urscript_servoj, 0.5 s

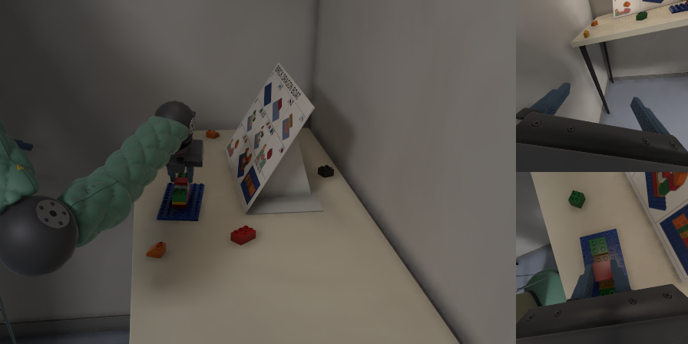R joints 26 50 -48 118 -121 64 -14, 639 -172 849, 23 47 -85, 90 -43 0, 31. L joints -54 0 0 132 1 -10 151, 327 241 771, 93 0 -37, -17 -88 -44, 110. Torso joints 784. Base. Camera 189 -1499 1471, 41 82 -40, 90 -43 3
servoj([0.4556, 0.8738, -0.8379, 2.0546, -2.1033, 1.1106, -0.2521]) # right
rq_move(183) # right
servoj([-0.9500, 0.0007, 0.0012, 2.3112, 0.0154, -0.1675, 2.6412]) # left
rq_move(0) # left
set_torso([0.784])
set_base([0.000, 0.000, 0.0000])

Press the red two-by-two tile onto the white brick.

servoj([0.4481, 0.8701, -0.8425, 2.0387, -2.1063, 1.0973, -0.2637]) # right
rq_move(207) # right
servoj([-0.9475, -0.0003, 0.0007, 2.3115, 0.0145, -0.1717, 2.6405]) # left
set_base([0.000, 0.000, 0.0002])
